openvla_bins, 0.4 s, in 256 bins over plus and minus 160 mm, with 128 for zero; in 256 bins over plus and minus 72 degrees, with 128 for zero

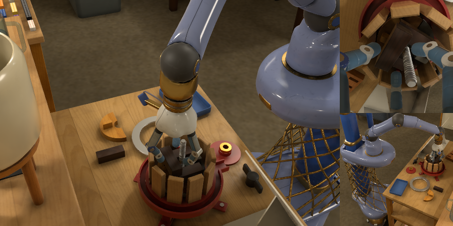R 11 91 905, -3 74 68, 92 -25 31, 50, tips 0 -33 147, 28 16 147, -29 16 146. Base. Camera 843, 3 -74 -68

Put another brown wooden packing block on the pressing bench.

128 137 136 128 128 128 91 128 128 128 128 128 128 128 128 128 128 128 128
